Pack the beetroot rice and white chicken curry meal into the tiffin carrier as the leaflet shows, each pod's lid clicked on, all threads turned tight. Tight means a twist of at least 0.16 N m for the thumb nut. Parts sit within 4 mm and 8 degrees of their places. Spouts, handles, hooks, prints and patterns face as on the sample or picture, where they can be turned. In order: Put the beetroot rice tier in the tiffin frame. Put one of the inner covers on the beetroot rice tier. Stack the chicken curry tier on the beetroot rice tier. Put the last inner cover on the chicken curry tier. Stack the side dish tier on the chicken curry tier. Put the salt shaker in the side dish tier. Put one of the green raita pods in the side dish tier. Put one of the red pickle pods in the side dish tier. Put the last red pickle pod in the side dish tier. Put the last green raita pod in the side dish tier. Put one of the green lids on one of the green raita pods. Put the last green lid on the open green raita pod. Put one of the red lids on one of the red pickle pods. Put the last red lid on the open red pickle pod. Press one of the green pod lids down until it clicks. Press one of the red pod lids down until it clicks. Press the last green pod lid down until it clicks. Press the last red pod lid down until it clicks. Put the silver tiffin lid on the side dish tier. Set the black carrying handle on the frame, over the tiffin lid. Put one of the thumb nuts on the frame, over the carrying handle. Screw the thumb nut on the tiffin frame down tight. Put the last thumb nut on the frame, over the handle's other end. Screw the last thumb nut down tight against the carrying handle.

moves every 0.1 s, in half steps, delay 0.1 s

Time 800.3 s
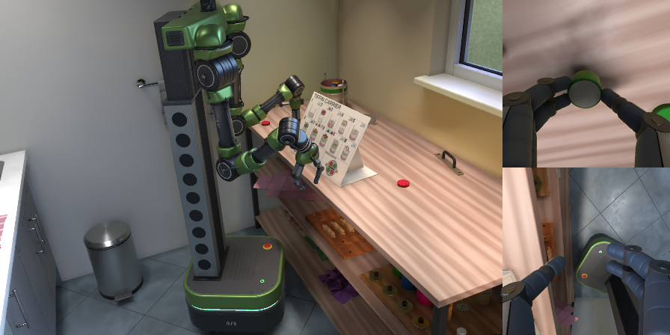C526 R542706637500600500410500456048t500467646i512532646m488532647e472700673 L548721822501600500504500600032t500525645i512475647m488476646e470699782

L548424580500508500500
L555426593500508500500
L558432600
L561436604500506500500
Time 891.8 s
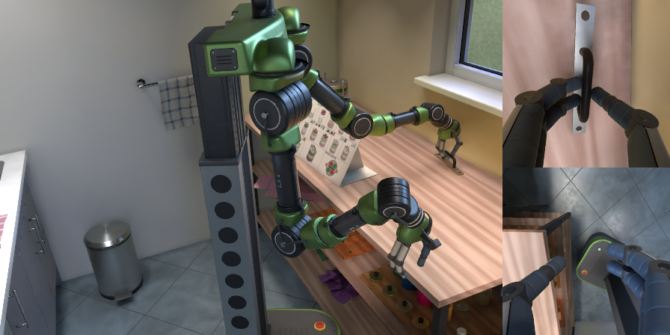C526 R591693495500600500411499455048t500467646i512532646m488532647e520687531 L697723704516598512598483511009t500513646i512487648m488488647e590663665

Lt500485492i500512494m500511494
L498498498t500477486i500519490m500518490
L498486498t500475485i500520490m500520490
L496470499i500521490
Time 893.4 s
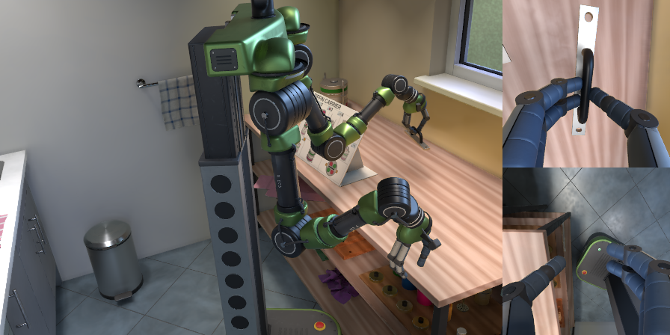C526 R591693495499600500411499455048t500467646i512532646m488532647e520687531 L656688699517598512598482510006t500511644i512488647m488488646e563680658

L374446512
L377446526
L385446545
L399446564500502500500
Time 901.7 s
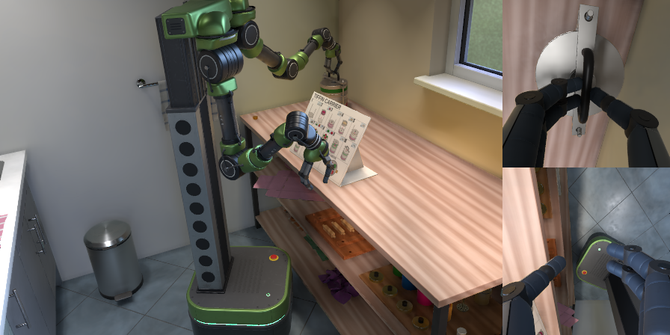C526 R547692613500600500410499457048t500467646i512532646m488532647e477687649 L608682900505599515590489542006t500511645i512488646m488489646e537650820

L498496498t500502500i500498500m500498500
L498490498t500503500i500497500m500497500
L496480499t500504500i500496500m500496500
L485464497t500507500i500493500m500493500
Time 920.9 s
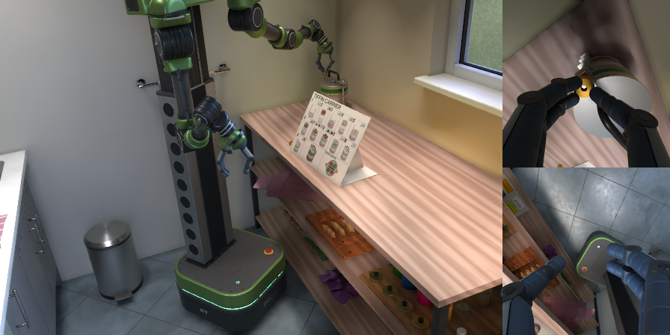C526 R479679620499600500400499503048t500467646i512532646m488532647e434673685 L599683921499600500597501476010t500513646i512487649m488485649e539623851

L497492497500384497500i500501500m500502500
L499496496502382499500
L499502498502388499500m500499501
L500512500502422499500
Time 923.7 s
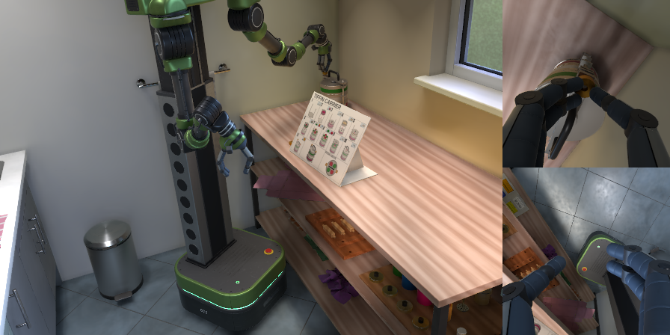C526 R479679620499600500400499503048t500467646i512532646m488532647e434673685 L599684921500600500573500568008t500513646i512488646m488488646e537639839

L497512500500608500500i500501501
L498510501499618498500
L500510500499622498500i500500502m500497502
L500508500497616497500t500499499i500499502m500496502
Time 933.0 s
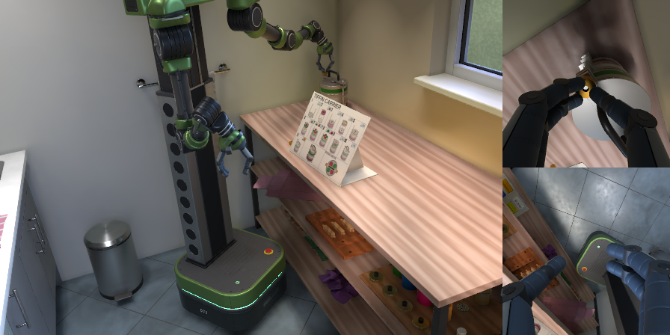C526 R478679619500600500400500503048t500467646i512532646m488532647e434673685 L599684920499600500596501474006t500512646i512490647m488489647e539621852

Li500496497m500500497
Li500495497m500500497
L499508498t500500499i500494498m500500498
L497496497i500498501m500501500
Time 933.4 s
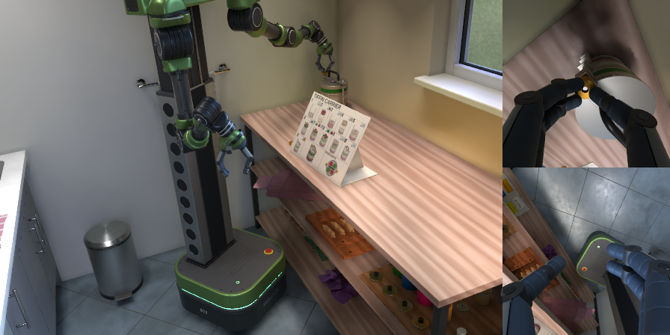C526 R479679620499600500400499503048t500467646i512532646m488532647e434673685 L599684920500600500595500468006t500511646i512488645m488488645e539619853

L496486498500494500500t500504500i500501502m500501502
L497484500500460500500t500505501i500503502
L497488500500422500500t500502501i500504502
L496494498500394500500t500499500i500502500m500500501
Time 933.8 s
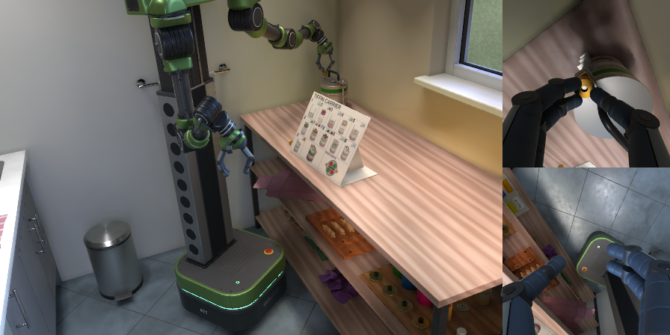C526 R479678620499600500400499503048t500467646i512532646m488532647e434673685 L600683921499600499597500475009t500514645i512487646m488489646e539623851

L497496497502384499500i500501500
L499496498502380499500t500498500
L499500498502388499500
L500510500502422499500m500500499
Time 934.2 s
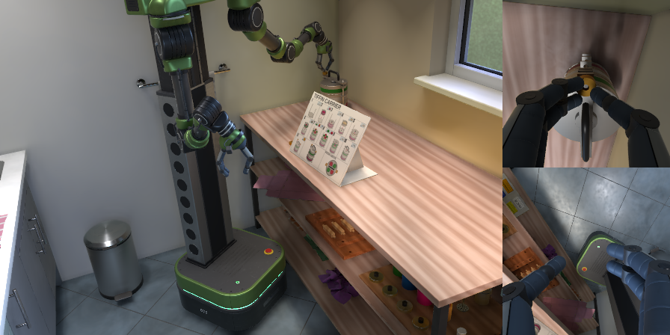C526 R479679620499600500400499503048t500467646i512532646m488532647e434673685 L599683921500600499594501534008t500513645i512489647m488489647e536637842

L499520498502468499500
L499518498500530500500
L497512497498578501500
L497512500498608501500m500499501
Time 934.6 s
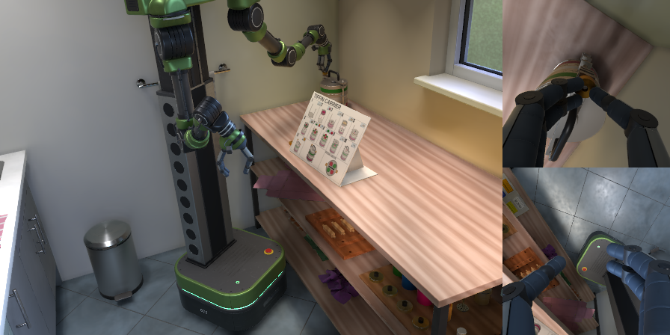C526 R479679620499600500400499503048t500467646i512532646m488532647e434673685 L599684921500600500576500565006t500512646i512489646m488489646e537639839

L498510501499618498500i500499502m500497502
L498510501499622498500i500498503m500496503
L499508498497616497500i500497503m500495503
L499498498497582497500i500496503m500495504
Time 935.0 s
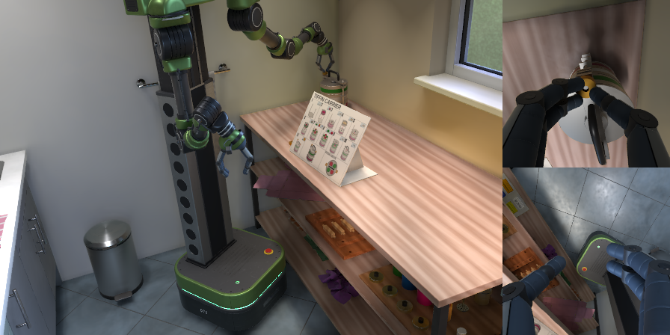C526 R479679619500600500400500503048t500467646i512532646m488532647e434673685 L599684920499600500600501503006t500513646i512490646m488489646e537630847

L499490498497534497500
L498490501499472498500i500499499m500500499
L497492500499424498500i500501497m500502496
L497492497502394499500i500502498
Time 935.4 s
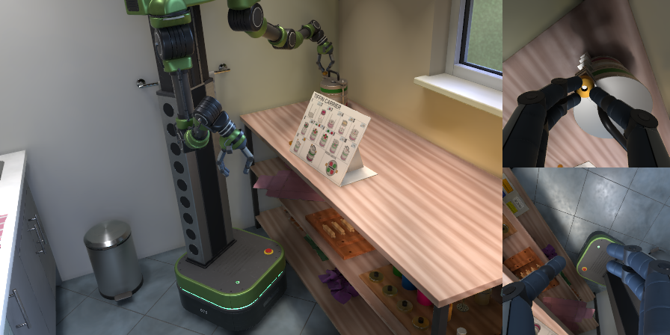C526 R479679620499600500400499503048t500467646i512532646m488532647e434673685 L599684921499600500597501476009t500513646i512487648m488487649e539623851

L496494495502384499500m500500499
L497496497502382499500m500499501
L499500498500388497500
L500510500502422499500m500500501
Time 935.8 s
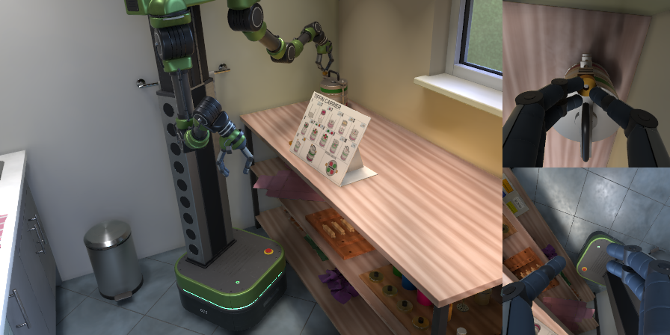C526 R479679620499600500400499503048t500467646i512532646m488532647e434673685 L599683921500600499591501542007t500513646i512489646m488489646e536637842

L500520500500468500500
L499518498500530500500
L496512498500578500500
L497512500500608500500i500500501
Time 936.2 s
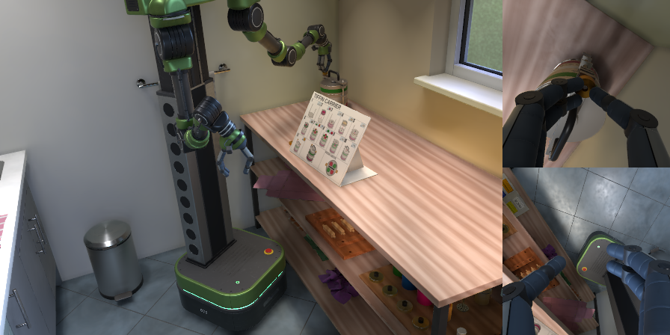C526 R479679620499600500400499503048t500467646i512532646m488532647e434673685 L599684921500600500576500565007t500513646i512489646m488489646e537639839

L498510501499618498500i500499502m500498502
L498510501499622498500m500496502
L500508500499616498500t500499499i500498503m500495503
L500498500497582497500i500496503m500494503
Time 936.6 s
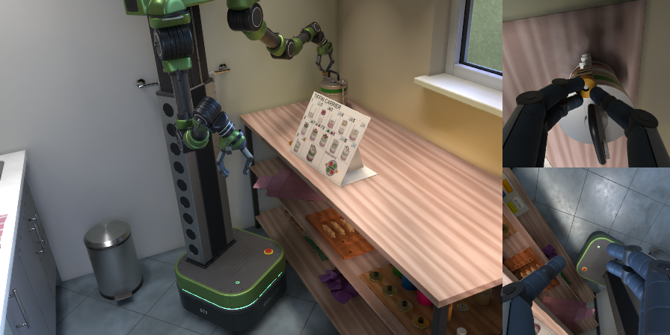C526 R479679619500600500400500503048t500467646i512532646m488532647e434673685 L599684920499600500600501504006t500513646i512490646m488490646e537630847

L499490498497536497500
L497490500499474498500t500501500i500499499m500501499
L497492500500424500500i500500497m500504497
L497492497500394500500i500501498m500504498
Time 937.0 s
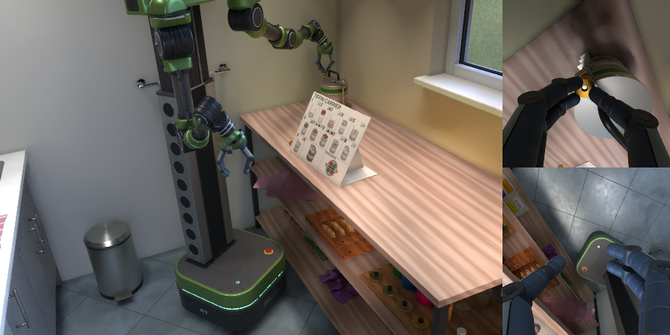C526 R479679620499600500400499503048t500467646i512532646m488532647e434673685 L599684921499600500597501475008t500512645i512487648m488486648e539623851

L497492497502384499500m500501500
L497496497502382499500
L499500498502388499500
L500510500500422497500
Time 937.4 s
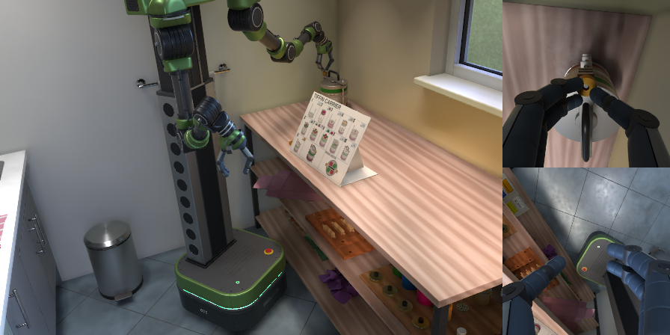C526 R479679620499600500400499503048t500467646i512532646m488532647e434673685 L599683921499600499591501542007t500513645i512488646m488489647e537636842

L500520500502468499500
L497518500500528500500
L497512497500578500500
L497512500500608500500i500500501m500499501
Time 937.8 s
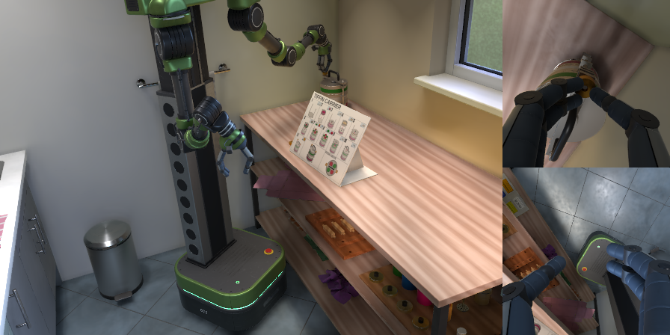C526 R479679620499600500400499503048t500467646i512532646m488532647e434673685 L599684921501600500573500568007t500513645i512488646m488489646e537639839

L498510501500618500500i500500502m500496502
L498510501499622498500t500499501m500493502
L500510500497616497500i500499503m500492503
L500510497497582497500i500498503m500491503
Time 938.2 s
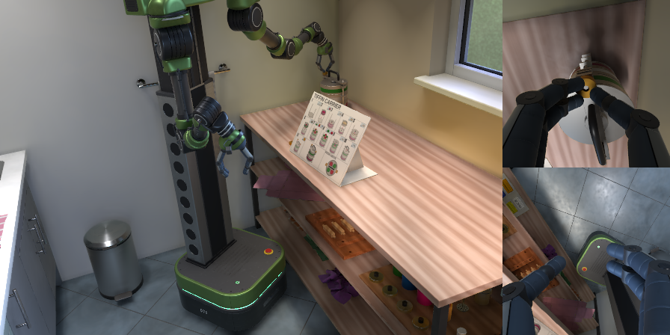C526 R478679619500600500400500503048t500467646i512532646m488532647e434673685 L599684920499600500600501503006t500513645i512490646m488490646e537630847

Li500496503
hold
hold
hold
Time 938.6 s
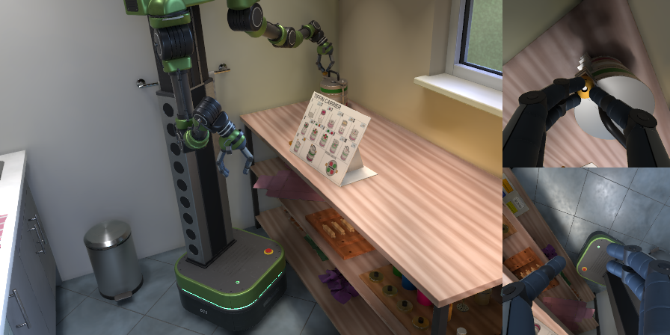C526 R479679620500600500400500503048t500467646i512532646m488532647e434673685 L599684920499600500595501469007t500512646i512490647m488487647e539619852

L496500498
L496490498499496498500
L497490500499460498500
L497492500499422498500i500499498m500506498
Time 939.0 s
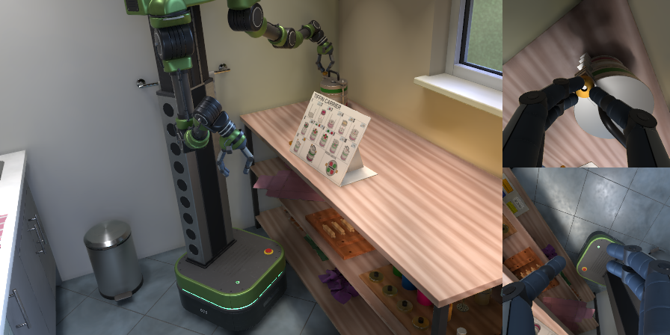C526 R479679620499600500400499503048t500467646i512532646m488532647e434673685 L600684921499600500596500471010t500512646i512488649m488482649e539620852

L496494498500394500500
L496494495500384500500i500501498m500506498
L497496497502382499500
L500500497502388499500
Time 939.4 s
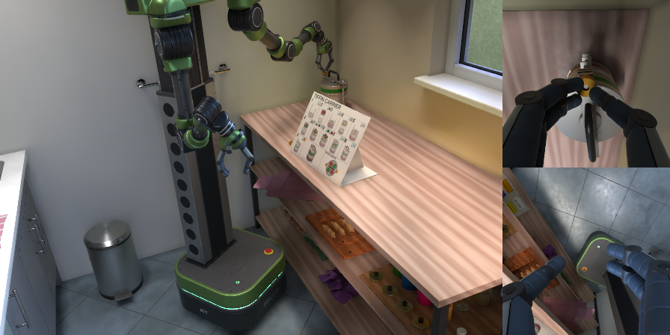C526 R479679620499600500400499503048t500467646i512532646m488532647e434673685 L599683921499600499594501534007t500512646i512488646m488488647e536634844

L500510500502422499500
L500520500502468499500
L497518500500528500500
L496512498500578500500
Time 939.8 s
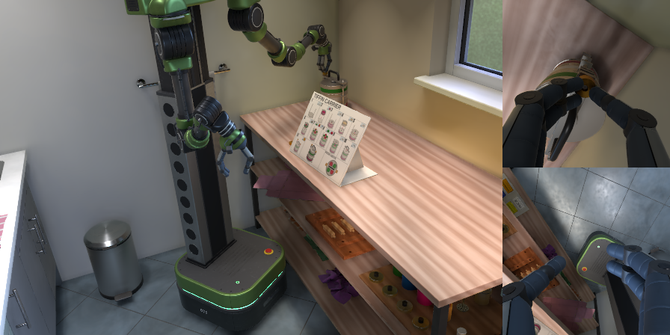C526 R479679620499600500400499503048t500467646i512532646m488532647e434673685 L599684921501600500573499568007t500512646i512488646m488488646e537639838

L497512500498608501500i500501501
L498510501499618498500t500500499m500499502
L498510501499620498500t500500498i500500502m500498502
L500510500499614498500m500497502
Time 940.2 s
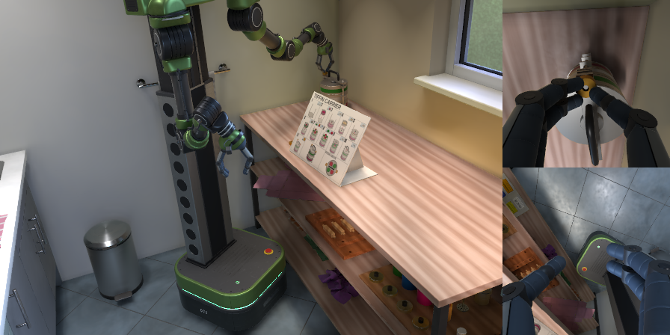C526 R479679620500600500400500503048t500467646i512532646m488532647e434673685 L599684920499600500599501513006t500513646i512489646m488490646e537633844

L500500500497582497500t500500498i500499502m500496502
L500490500497540497500
L500488500499478498500t500500501i500499499m500500499
L497490500500428500500i500499498
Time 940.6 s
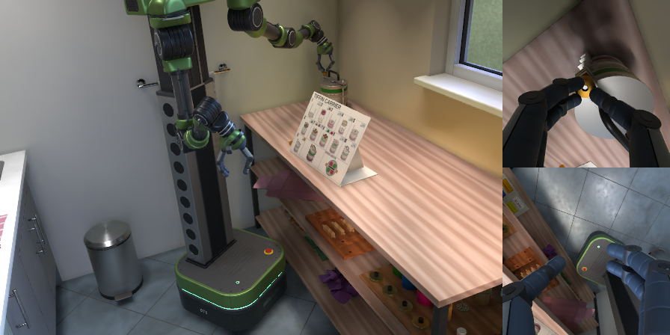C526 R479679620499600500400499503048t500467646i512532646m488532647e434673685 L599684921499600499596501471008t500513644i512489648m488487648e539620852

L496494495502396499500
L496494495500384497500i500499500
L497496497500382497500i500500501
L500498500502386499500
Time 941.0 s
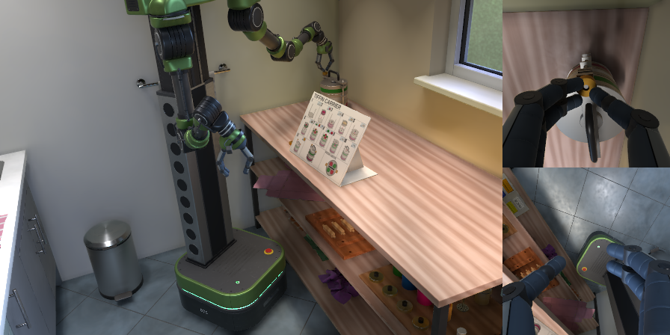C526 R479679620499600500400499503048t500467646i512532646m488532647e434673685 L599683921500600499595501532007t500513645i512488646m488489646e536634844

L500510500502418499500
L502520499502462499500
L499518498500524500500
L497512497498574501500
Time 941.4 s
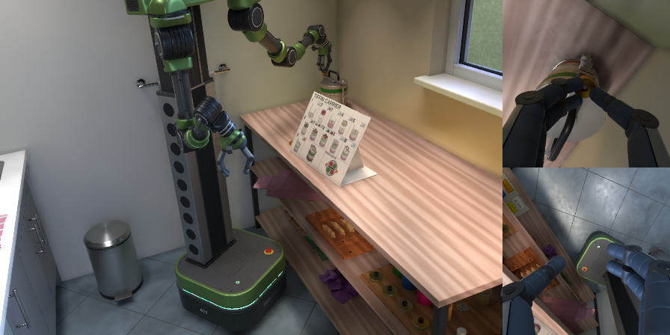C526 R479679620499600500400499503048t500467646i512532646m488532647e434673685 L599684921501600500573499569007t500512645i512488646m488489646e537639838

L497512500498606501500m500500501
L498510501499618498500m500499501
L500510500499620498500t500499501i500499502m500498502
L500510500497616497500m500497503
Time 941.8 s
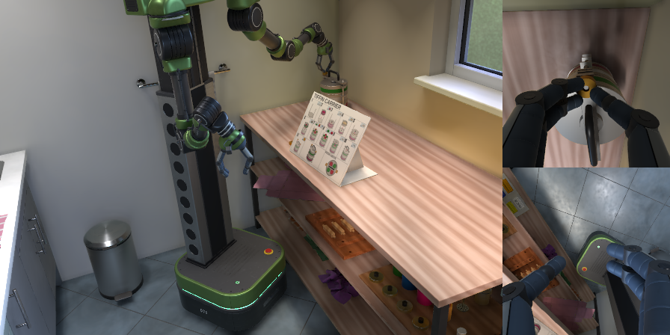C526 R479679620500600500400500503048t500467646i512532646m488532647e434673685 L599685920499600500599501515007t500513645i512489646m488489646e537634844

L500500500497586497500t500499500i500498503
L499490498497544497500m500497503
L500488500500484497500i500497502
L498490501500432497500
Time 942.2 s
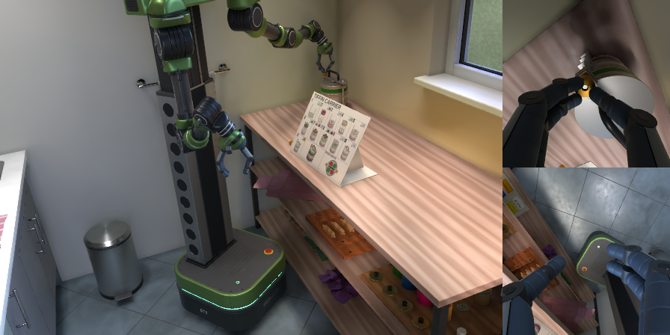C526 R479679620499600500400499503048t500467646i512532646m488532647e434673685 L599684920499600500596501471007t500512646i512488648m488487649e539620852

L497494497499398498500i500501498m500502498
L496494495500386500500m500504496
L497496497500382500500m500502497
L499498498502384499500m500500499
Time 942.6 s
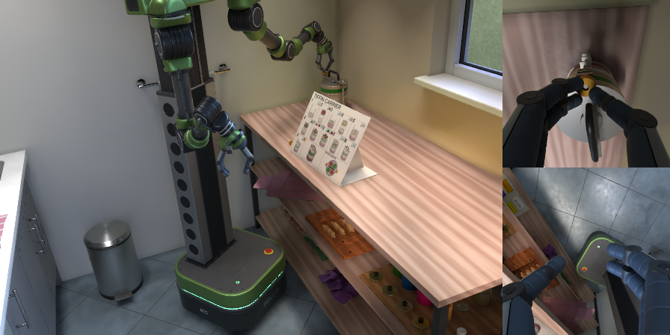C526 R479679620499600500400499503048t500467646i512532646m488532647e434673685 L599683921499600499595501530006t500512646i512489647m488489647e537633844

L500508500502414499500
L500518500
L499520498500518500500
L497512497500570500500t500501500
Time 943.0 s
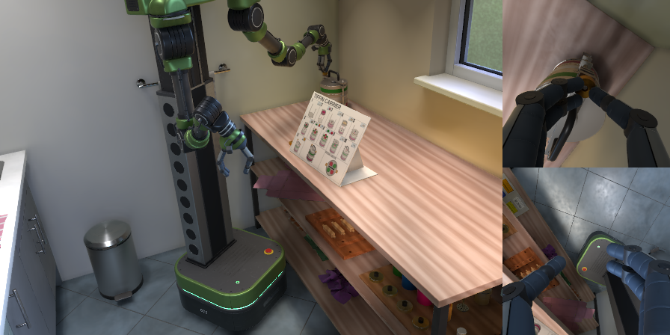C526 R479679620499600500400499503048t500467646i512532646m488532647e434673685 L599684921500600500572500569006t500512646i512488646m488489646e537639839

L496512498500604500500m500499501
L497510500499618498500i500500502m500498502
L500510500499620498500i500499503m500496503
L500510500497618497500t500499499i500498503m500494503
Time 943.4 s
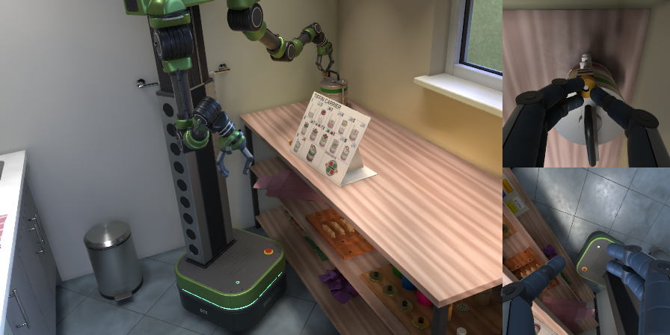C526 R479679620500600500400500503048t500467646i512532646m488532647e434673685 L599685920499600500599501516006t500513646i512490646m488490646e537634843

L500510497497590497500t500499500i500496503m500493503
L499510498497550497500i500495502m500493502
hold
L497512497499506498500
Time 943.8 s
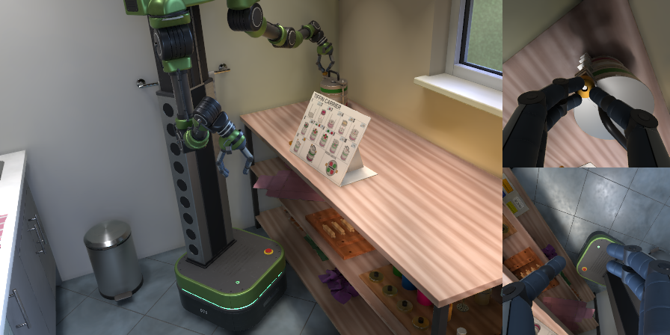C526 R479679620500600500400500503048t500467646i512532646m488532647e434673685 L599684920500600500595500469007t500512645i512489647m488488647e539620852

hold
hold
L496500498
L497490500499494498500
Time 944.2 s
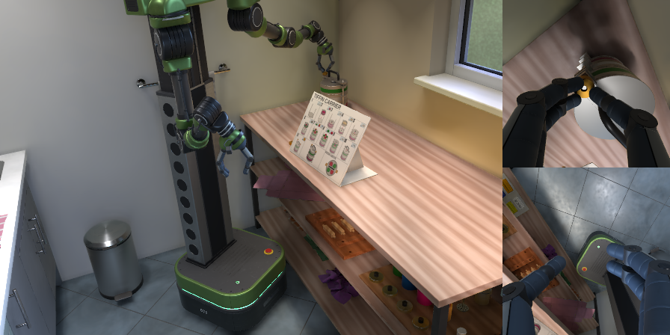C526 R479679620499600500400499503048t500467646i512532646m488532647e434673685 L600684920500600500595500468007t500512646i512489647m488487647e539619852

L496490501499460498500i500500499m500502499
L496490501500422500500m500505498
L496494498500394500500m500505498
L497494497500384500500m500502500
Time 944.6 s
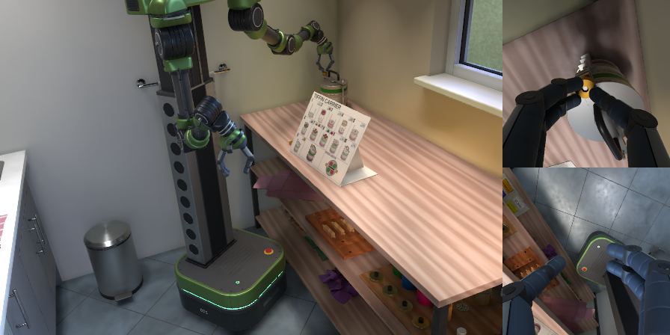C526 R479678620499600500400499503048t500467646i512532646m488532647e434673685 L599683921499600500600501498007t500512646i512488647m488488647e537627849

L499496496502382499500
L500500497502388499500
L500510500502422499500
L500520500500468497500
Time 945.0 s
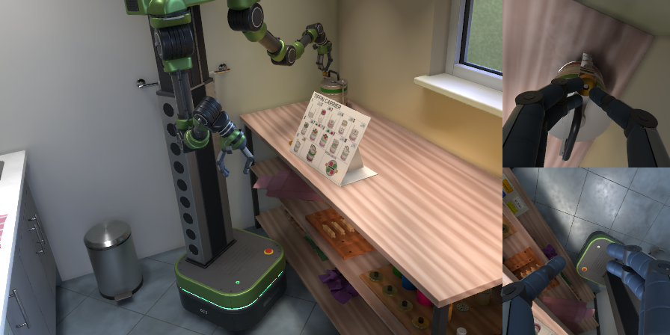C526 R479679620499600500400499503048t500467646i512532646m488532647e434673685 L599683921500600500578500563006t500512646i512489646m488489647e537638840

L497518500500528500500
L496512498500578500500m500499500
L497512500498608501500
L497510500499618498500i500499502m500496502
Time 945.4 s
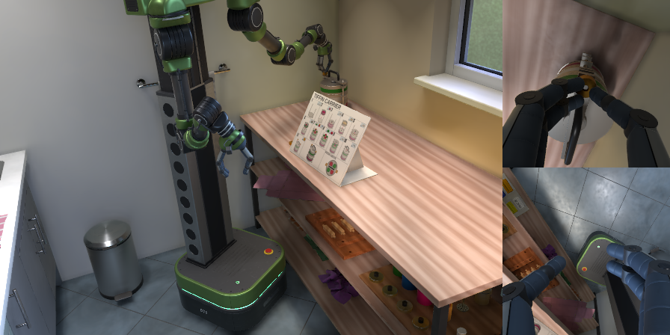C526 R479679619500600500400500503048t500467646i512532646m488532647e434673685 L599685920500600500588500547005t500512646i512489646m488491646e537638840

L497510500499620498500i500498503m500494503
L497508500499614498500t500501499m500492503
L499500498499582498500i500496504m500491504
L499490498497538497500i500494504m500490503
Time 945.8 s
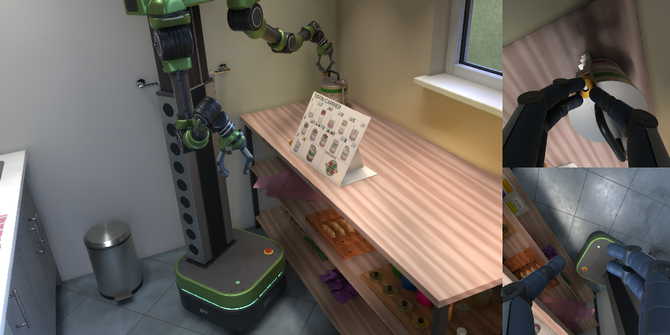C526 R479679620500600500400500503048t500467646i512532646m488532647e434673685 L599684920499600500598501479006t500512645i512490647m488489647e538626849

L497488500499478498500
L496492501499428498500t500500501i500500498m500505498
L496494498500396500500i500501495m500507497
L497494497502384499500i500503497m500507498
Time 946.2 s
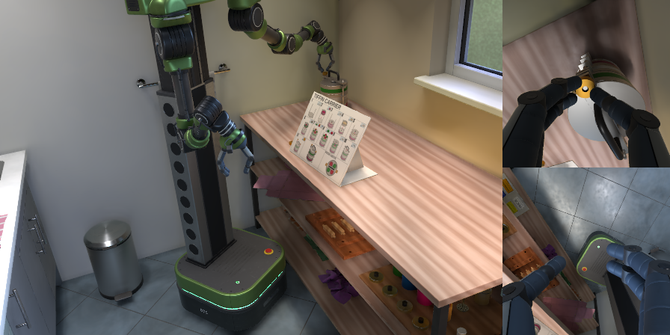C526 R479678620499600500400499503048t500467646i512532646m488532647e434673685 L599684921499600499600501496010t500513645i512488648m488484648e538626849

L499494496502382499500
L500498497502386499500i500500501m500501500
L500510500502418499500
L500520500502462499500
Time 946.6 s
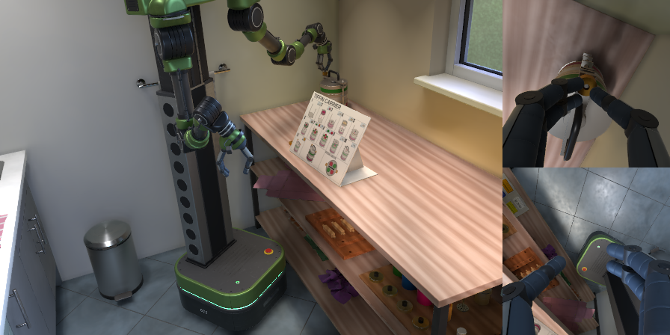C526 R479679620499600500400499503048t500467646i512532646m488532647e434673685 L599683921500600499578500562007t500513646i512489646m488489647e537638840

L497520500500524500500
L496512498500574500500
L497512500500606500500
L498510501499618498500i500500502m500498502
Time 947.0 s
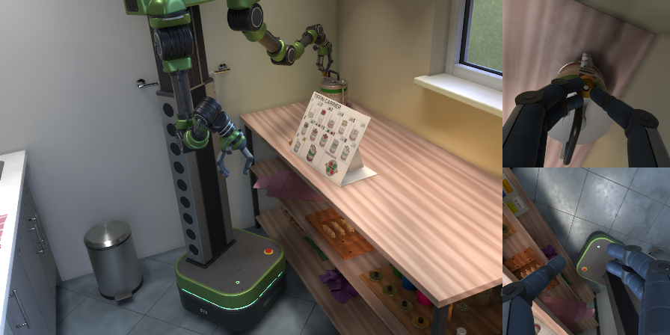C526 R479679619500600500400500503048t500467646i512532646m488532647e434673685 L599685920500600500587500549006t500513646i512489646m488490646e537638840

L500510500499620498500t500499499i500499502m500496502
L500510500497616497500i500499503m500494503
L500500500497586497500t500499500i500497503m500494503
L499490498
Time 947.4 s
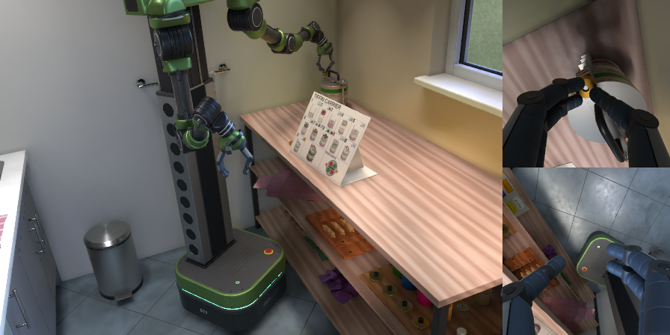C526 R478679619500600500400500503048t500467646i512532646m488532647e434673685 L599684920499600500598501481006t500512645i512490647m488489647e538626849

L500490500499484498500i500499499m500501499
L497492500500432500500i500499497m500504497
L496494498500398500500m500503498
L496492495502386499500i500500499
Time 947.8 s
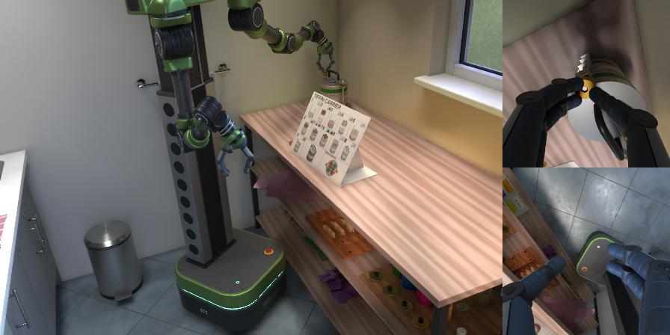C526 R479678620499600500400499503048t500467646i512532646m488532647e434673685 L599684921499600499600501495006t500512646i512489646m488489646e538626849

L497494497502382499500i500500501
L500498497502384499500
L500508500500414497500
L500520500
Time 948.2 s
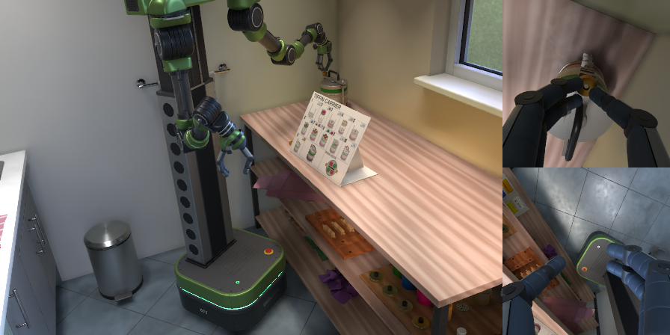C526 R479679620499600500400499503048t500467646i512532646m488532647e434673685 L599683921500600499579500561006t500512646i512488646m488489646e537638840

L497520500500518500500
L497512497500570500500
L497512500500604500500t500501500i500501501m500499501
L498510501500618500500i500501502m500497502
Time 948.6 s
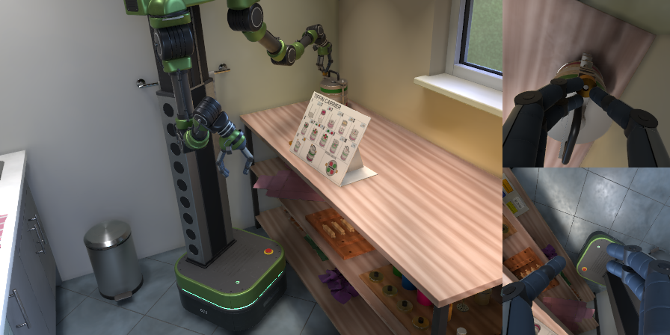C526 R479679619499600500400499503048t500467646i512532646m488532647e434673685 L599685920500600500587500550006t500513646i512488646m488490646e537638840

L498510501499620498500i500502502m500495502
L498510501499618498500m500494503
L500510500497590497500i500501502m500493503
hold
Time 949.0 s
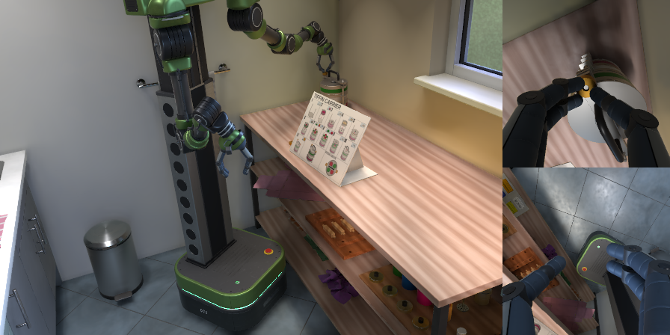C526 R478679619500600500400500503048t500467646i512532646m488532647e434673685 L599685920499600500599501490006t500513646i512490647m488489647e538627849

L499512498497520497500
hold
hold
L500502500
